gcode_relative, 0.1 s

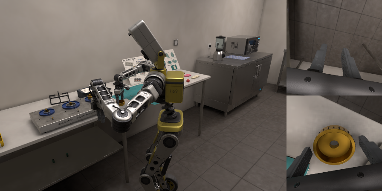R 392 -251 29, 0 0 -100, 7 100 0, 96. L 331 301 163, 0 0 -100, -77 63 0, 30. Base. Camera -96 1227 702, 18 -91 -37, -98 -18 -3

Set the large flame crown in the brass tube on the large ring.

T1 G91 G1 X0.0 Y-0.2 Z-0.5
